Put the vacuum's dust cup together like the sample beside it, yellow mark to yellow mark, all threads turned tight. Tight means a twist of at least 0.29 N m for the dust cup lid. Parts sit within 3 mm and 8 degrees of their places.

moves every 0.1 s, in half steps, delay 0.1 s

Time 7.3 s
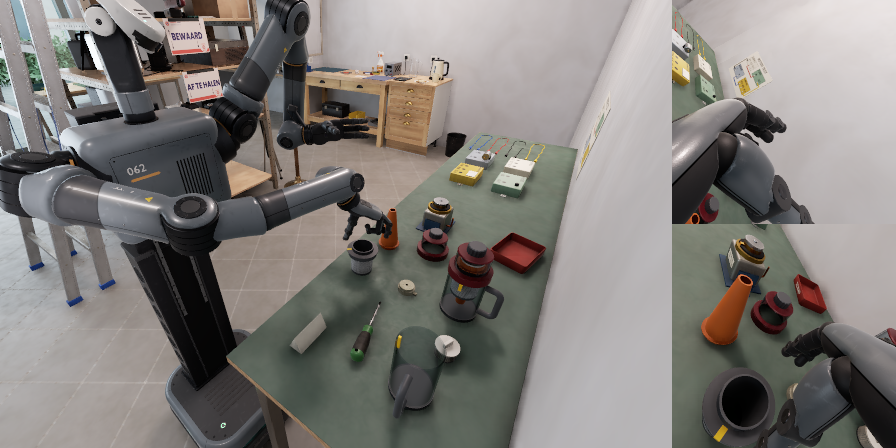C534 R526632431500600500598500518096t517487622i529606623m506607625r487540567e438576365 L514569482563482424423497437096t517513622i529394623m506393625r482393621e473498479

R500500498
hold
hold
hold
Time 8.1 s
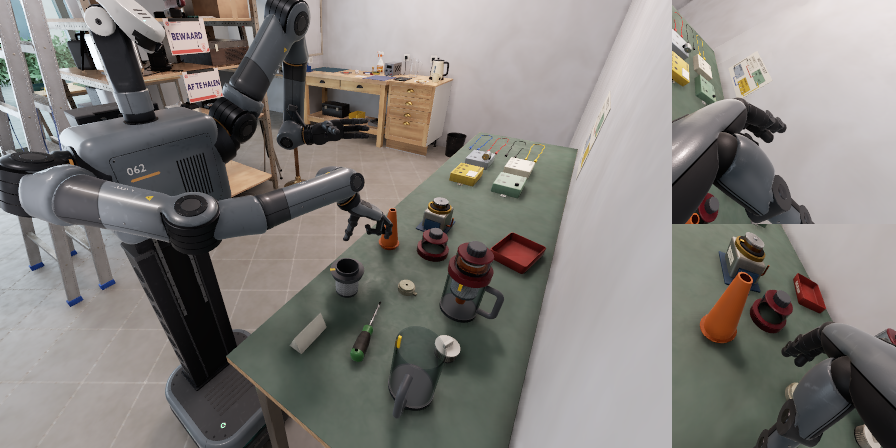C534 R526632431500600500598500517096t517487622i529606623m506607625r487540567e438576365 L514569482563482424423497437096t517513622i529394623m506393625r482393621e473499479

R491476476500496500500t500501500i500499500m500499500e497474463
R480478457500496500500t500511503i500495502m500494501r500500499e495464444
R473484444t500501500i500497501m500498500r500500501e486472430
R468490436502496500500t500502501m500497500r500500501e480484427
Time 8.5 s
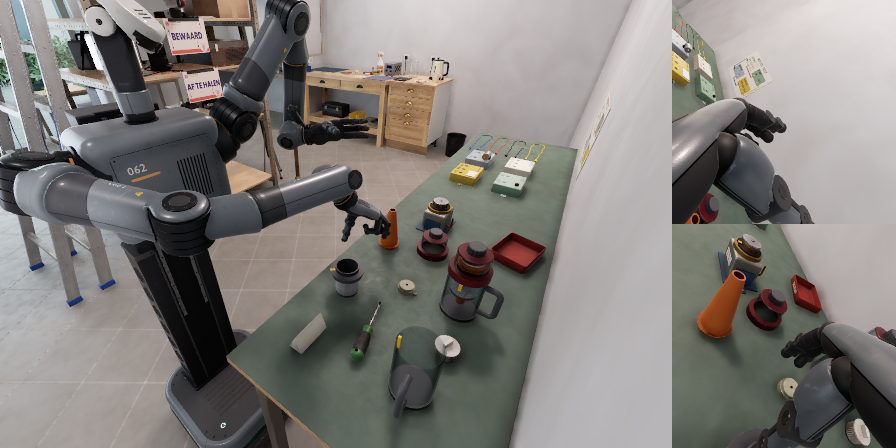C534 R522628423501600500598499520092t517493624i529602625m506603625r487540566e437570354 L514569482563482424423497437096t517513622i529394623m506393625r482393621e473499479

R466494438e474494427
R463502442500496502500
R465512448500496502500r500500499
R478524467
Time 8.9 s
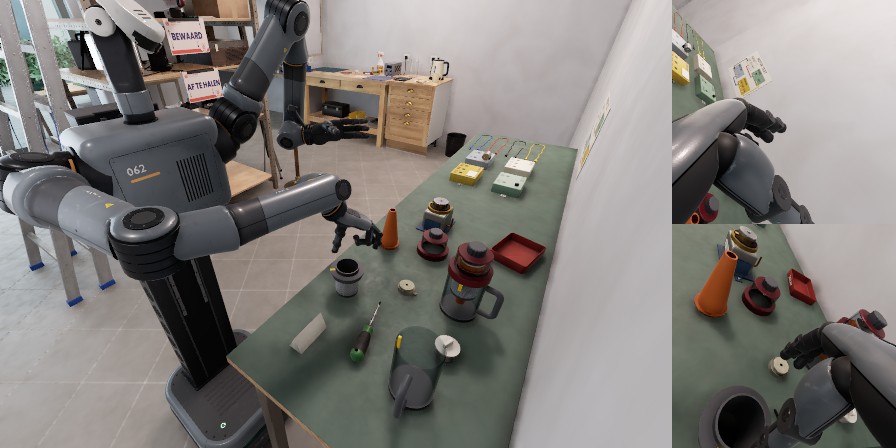C534 R514628410501600500597499523093t517492623i529602625m506602625r487540567e430570339 L514569482563482424423497437096t517513622i529394623m506393625r482393621e473499479

R489528485500498500500
R496520497
hold
hold
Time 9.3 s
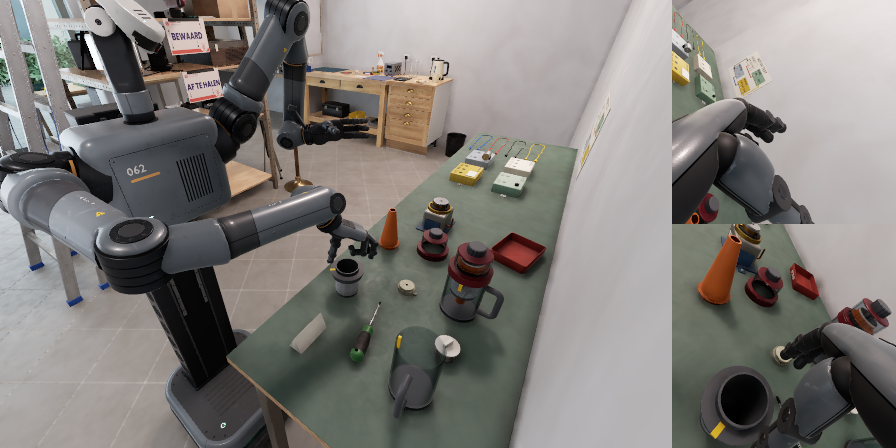C534 R513632408501600500597499524093t517492623i529602625m506602625r487540566e429572337 L514569482563482424423497437096t517513622i529394623m506393625r482393621e473499479

hold
hold
hold
R496516511t500506500i500495500m500495500
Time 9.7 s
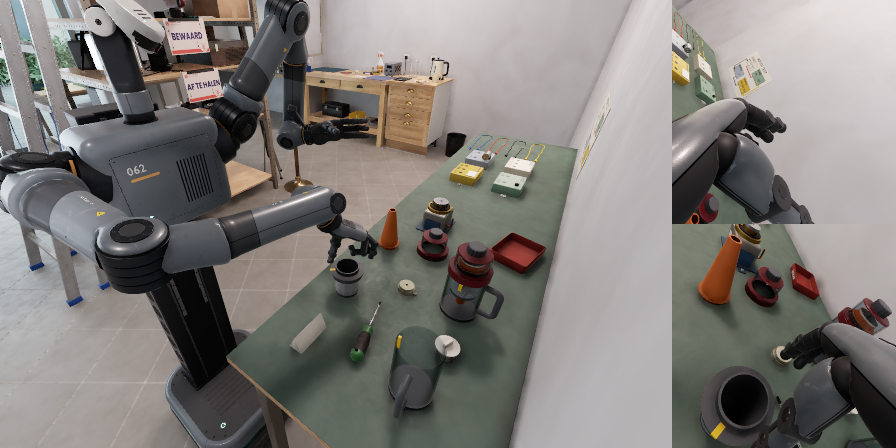C534 R513632408501600500597499524093t517492623i529602625m506602625r487540566e429572337 L514569482563482424423497437096t517513622i529394623m506393625r482393621e473499479

R491534523
R491546523
R495548515498500498500t500504500i500496500m500495500
R499540506t500505500i500496500m500495500
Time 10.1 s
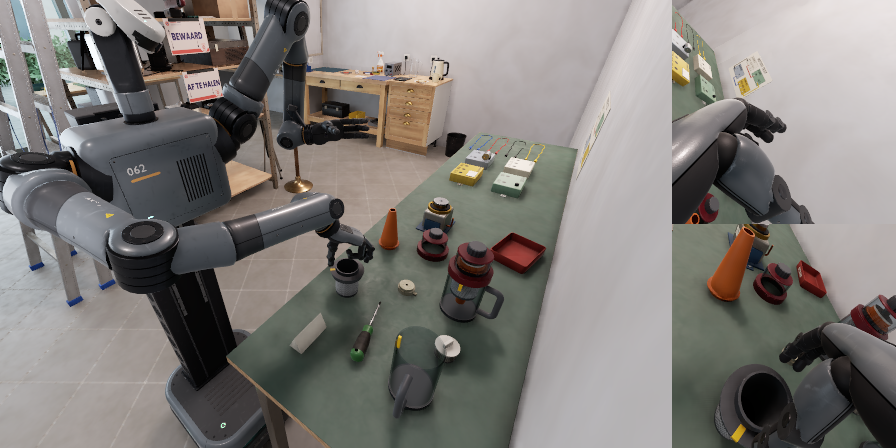C534 R512641412501600500597499523081t517498624i528596625m506597625r487540566e430575341 L514569482563482424423497437096t517513622i529394623m506393625r482393621e473499479

R500528502t500505500i500496500m500495500
R498514500t500505500i500496500m500495500
R498504500t500505500i500496500m500495500
R500502500t500505500i500496500m500495500
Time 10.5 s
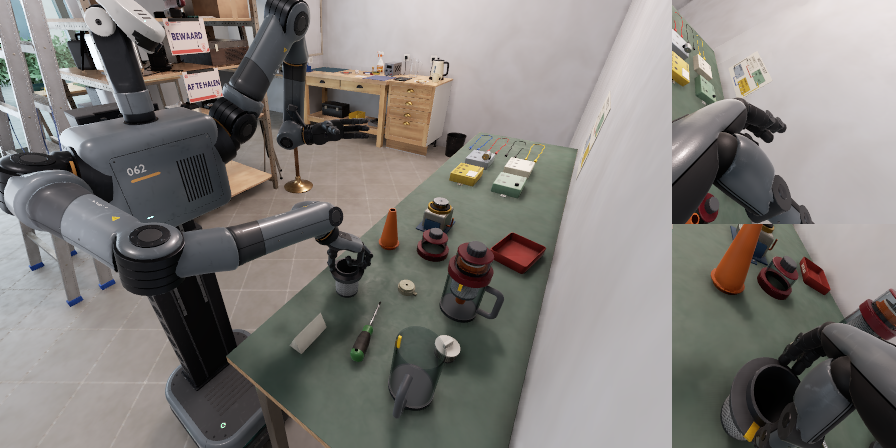C534 R512645413502600500597498523069t517504624i528591625m506591625r487540566e430577341 L514569482563483424423497437096t517513622i529394623m506393625r482393621e473499479

Rt500505500i500496500m500495500
Ri500496500m500495500
Rt500505500i500496500m500495500
Rt499500500i500501500m500495500
Rt500501500i500501500m500499500
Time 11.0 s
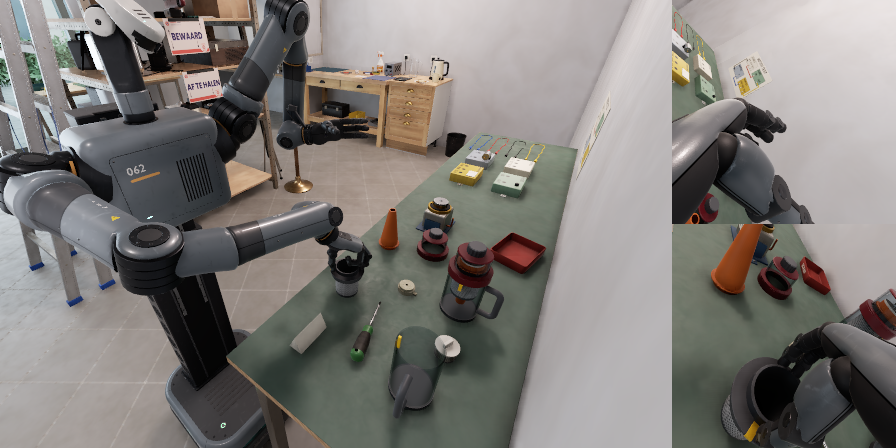C534 R512645413502600500597499523063t517506624i527587625m506585625r487540566e430577341 L514569482563482424423497437096t517513622i529394623m506393625r482393621e473499479

Rt500513500i500495500m500495499r500500499
Rt501526497i499488499m500490498r500500497
Rt502535495i499484499m500485497
Rt503533495r500500497
Rt503534494i499483499m500483497r500500497
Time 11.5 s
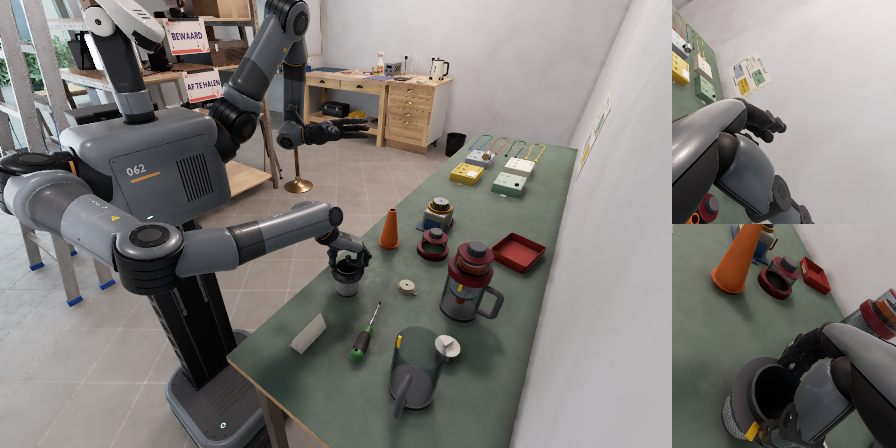C534 R512645413501600500597499523059t516509624i527586625m506584624r487540563e430577341 L514569482563482424423497437096t517513622i529394623m506393625r482393621e473499479

hold
Rr500500497
hold
Rt503533494r500500497
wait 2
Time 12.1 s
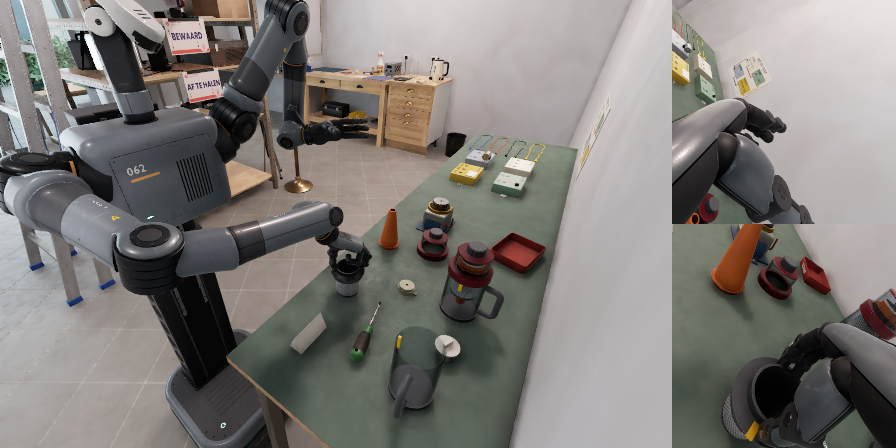C534 R512645413501600500597499524059t516509624i527586625m506584624r487540558e430577341 L514569482563482424423497437096t517513622i529394623m506393625r482393621e473499479

Rr500501499 Lr500502500
Lr502520501
Lr504551488
Rr500501499 Lr505563459
Lr503545449
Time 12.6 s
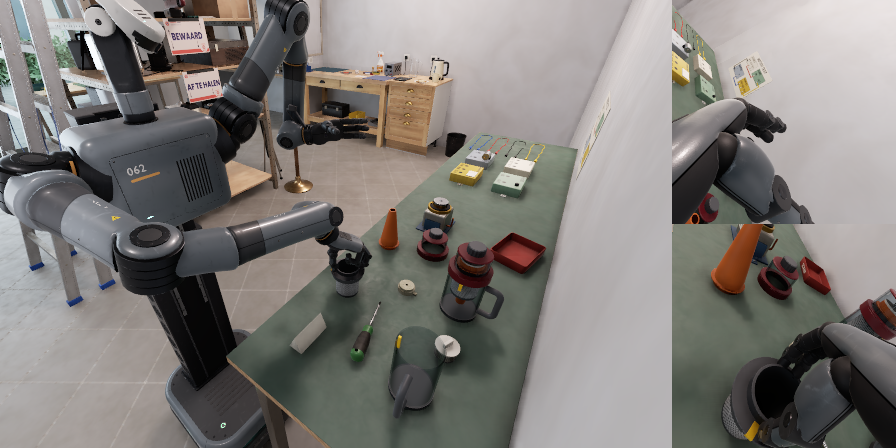C534 R512645413501600500597499524059t516509624i527586625m506584624r487541558e430577341 L514569482563482424423497437096t517513622i529394623m506393625r485429617e473499479

hold
hold
Lr500500494
R500498500 L500500500502500502500t500498501i500502501m500503500r500499496
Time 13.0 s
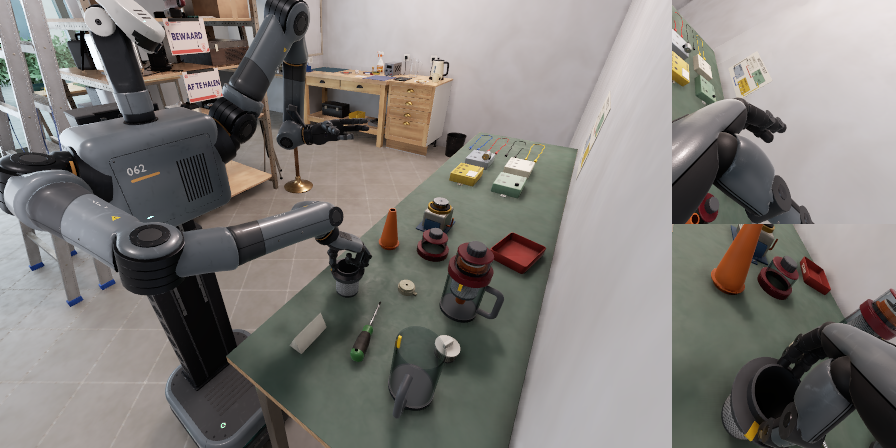C534 R512645413501600500597499524059t516509624i527586625m506584624r487542557e430577341 L514569482563482424423497437096t517513622i529394623m506393625r487461571e473499479

R501474496500504500500 L504500503513502509500t500492502i499508501m500508500
R504446491500510500500 L509498506523506517500t500489502i499511501m500512500
R515428468500520500500e497472485 L513498509528506522500t500489501i499512500m500512500
R528426442500530500500e495468483 L516502509530506522500t500488500i499511500m500512500
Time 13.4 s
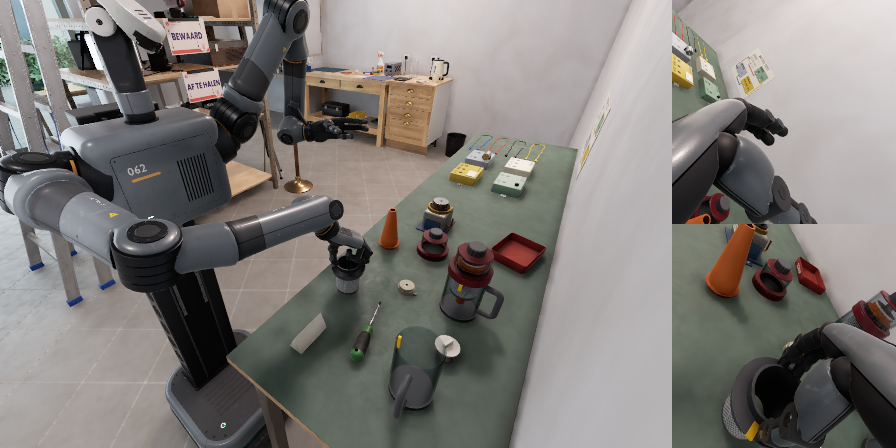C534 R513638411501600499598499518059t516509624i527586625m506584625r487542557e430573340 L516570483561497421421498439085t517504624i528404625m506403625r487460567e473496469

R535436425500528500500 L525508509530506522500t500490500i499512500m500512500
R541446416500524500500 L533512511529506520500t500490500i499505500m500505500
R544452411500520502500 L539518510529504520500t500495500i500505500m500505500
R543456409500518502500t504533494r500501500 L544522507531504520500t500497500i500502500
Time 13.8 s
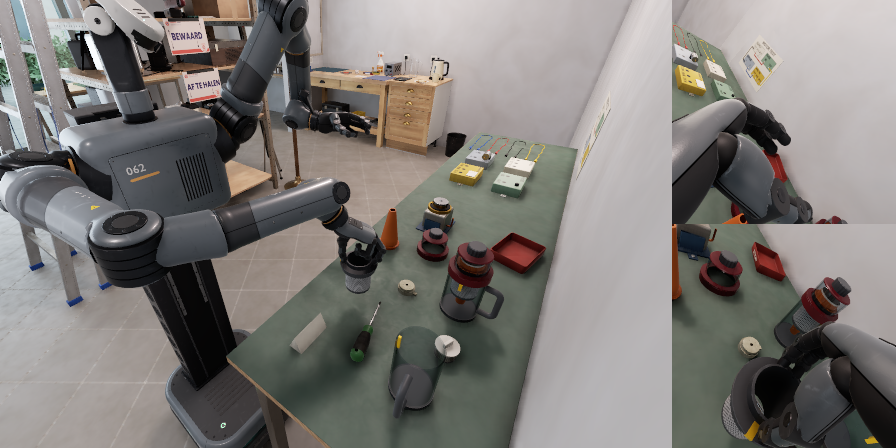C534 R520624394501600500600499498059t516509624i527586625m506584625r487542557e429566335 L521573485556525421419498442061t517492624i527415625m506414625r487460567e475496457

R540458410500516500500 L547528501531504520500t500498500i500503500m500503500r500500499
R541456408500516500500 L549536498531504520500t500486499i499508500m500508499r500500497
R541456408500514500500 L553544492531504520500t500498500i500501500m500502500r500500499
R541456408500514498500 L556554485531504518500t500502500i500498500m500499500r500500501
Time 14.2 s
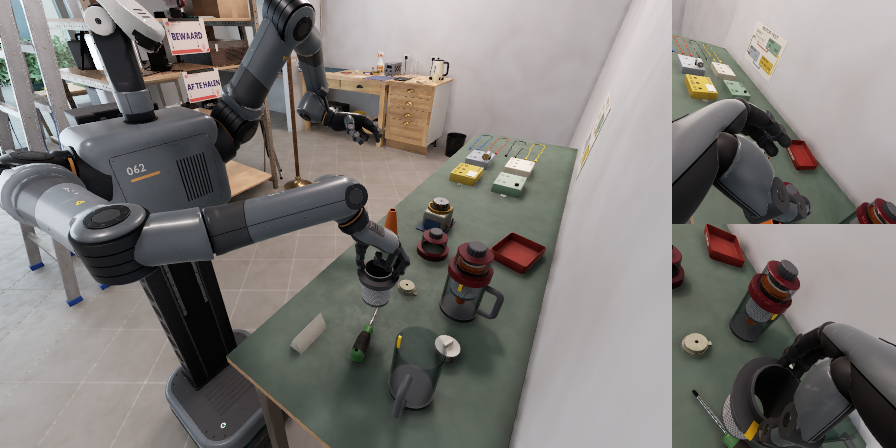C534 R529614374500600500599500485059t517509624i527586625m506584625r486543557e427562333 L532581485547550428417498445048t517484624i526421625m506420624r487459565e480500446

R541456408498516500500 L555564478533504519500
R541456408498516500500 L553574472533504519500e522538449
R539458408500516500500 L547580467531504518500e522542453
R536462409500518500500 L542586465529504518500e522548449
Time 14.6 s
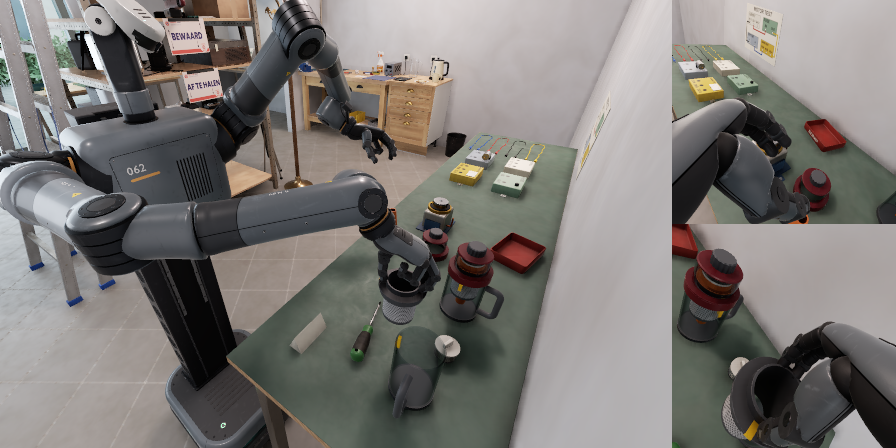C534 R538605353500600500597500474059t517509624i527586625m506584625r486543557e429559336 L543598481536572441415499448056t517489624i527417625m506417624r487459567e485509435

R529484428498520498500 L534590464529504516500e521550445
R520508449498518498500 L527590465529502516500e517554446
R509510473500512500500 L518580471528502514500e512550451
R502504492 L508564479524502511500
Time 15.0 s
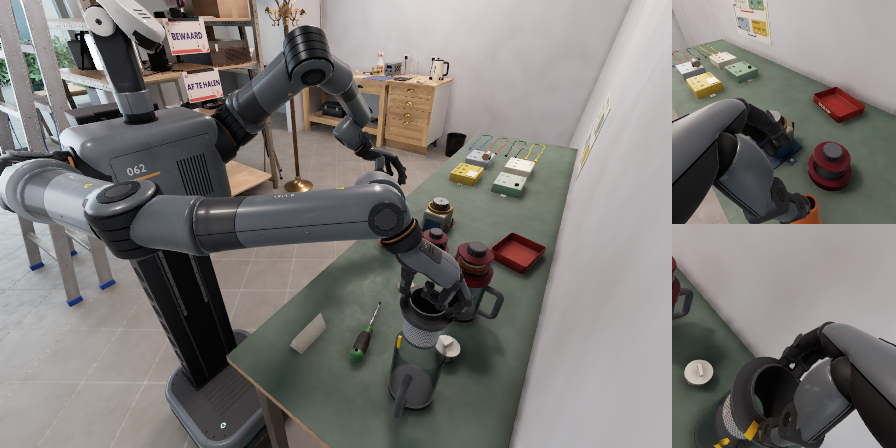C534 R543603339500600500592500461059t517509624i527586625m506584625r486543557e432558341 L550618474524588458413499450056t517489624i527417625m506417624r487459567e489521424

L502536490513502507500
hold
hold
hold
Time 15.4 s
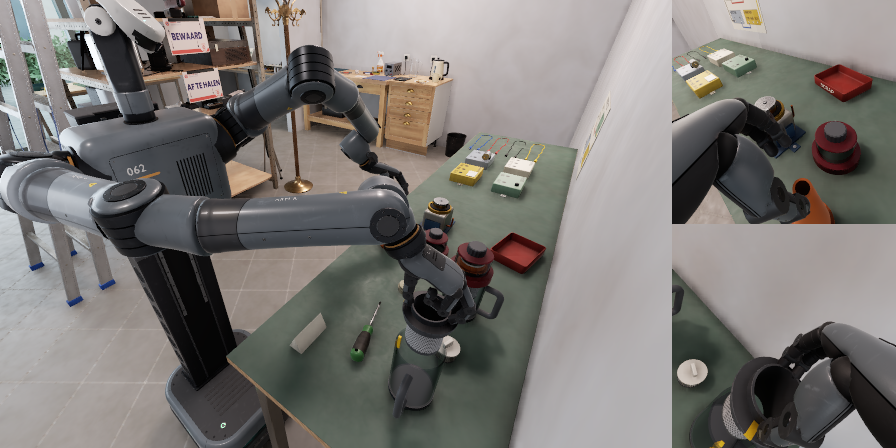C534 R543603339500600500592500460059t517509624i527586625m506584625r486543557e432558341 L550625472519592465413500451056t517489624i527417625m506417624r487459567e490524422

hold
hold
hold
R498498498 L500498500
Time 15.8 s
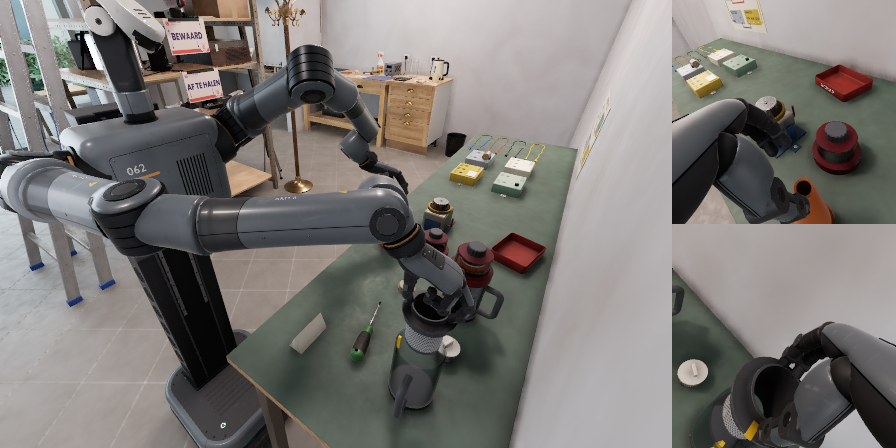C534 R543603339500600500592500460059t517509624i527586625m506584625r486543557e432558341 L550625472519592465413500451056t517489624i527417625m506417624r487459567e490524422

hold
L500498500
hold
hold
R498522498497500495500
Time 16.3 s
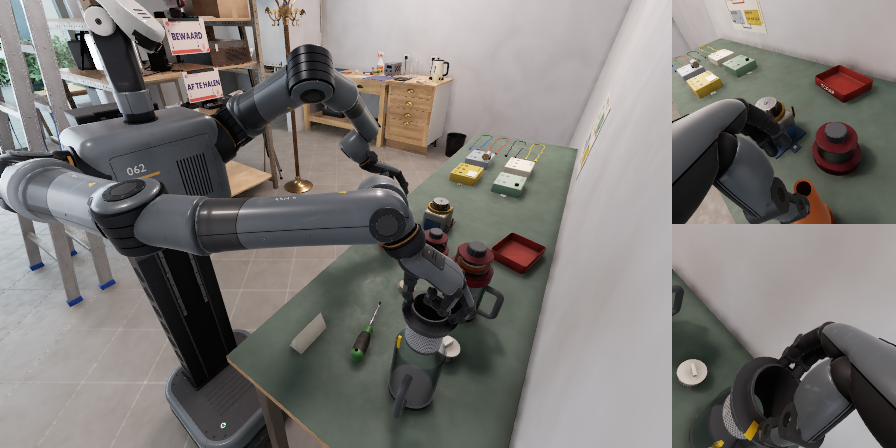C534 R543603339500600500592500460059t517509624i527586625m506584625r486543557e432558341 L550625472520592465413500451056t517489624i527417625m506417624r487459567e490524422

R498548498494498491500
R497568495495498493500
R498578498497500495500
R498568500
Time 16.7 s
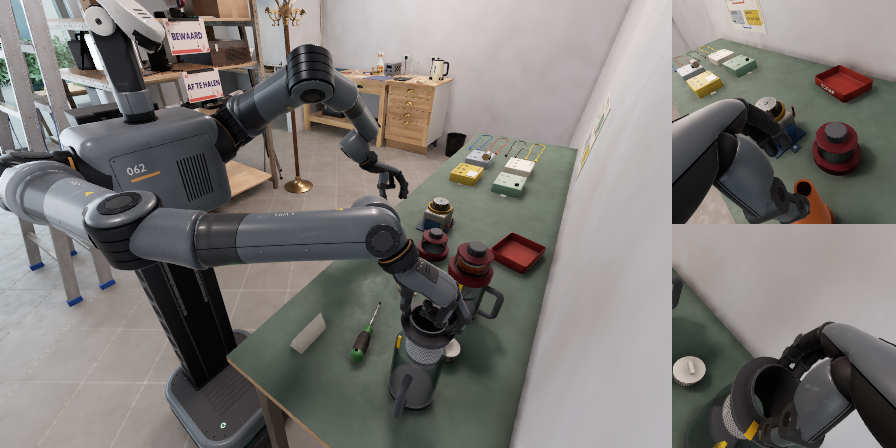C534 R543614338504600497592495461059t517509624i527586625m506584625r486543557e430564338 L550625472520592465413500451056t517489624i527417625m506417624r487459567e490524422

R500546502
R500526502498500498500
R498514502497500495500
R496506499
